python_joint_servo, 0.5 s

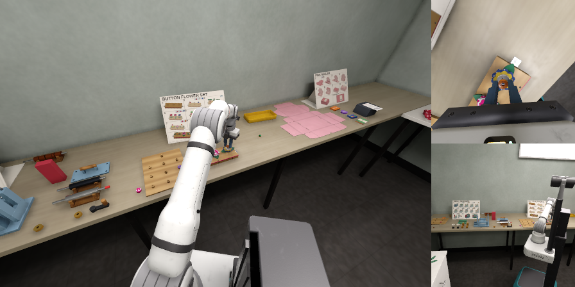R joints 98 54 63 0 64 14, -40 -685 64, 0 0 -100, -92 38 0, 21. Torso joints 442. Base. Head -82 39. Camera -65 65 684, 10 -77 -63, -99 -13 0
arm.servo_j([1.717, 0.937, 1.095, 0.002, 1.114, 0.246])
arm.gripper.move(0.021)
torso.move(0.442)
base.move(0.000, 0.000, 0.000)
head.move(-1.439, 0.683)

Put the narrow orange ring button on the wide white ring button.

arm.servo_j([1.717, 0.949, 1.102, 0.002, 1.093, 0.245])
arm.gripper.move(0.015)
